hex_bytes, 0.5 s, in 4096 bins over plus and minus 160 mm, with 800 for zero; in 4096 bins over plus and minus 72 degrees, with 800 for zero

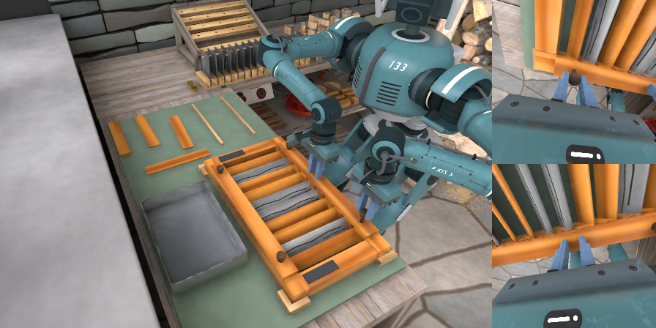R 203 668 735, 0 100 0, -46 0 89, 20. L 297 640 558, 1 100 0, -47 0 88, 20. Base. Camera 1544, 0 66 76, 100 0 0

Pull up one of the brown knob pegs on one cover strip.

800800800800800800D058068028458008067FF9D4800800800
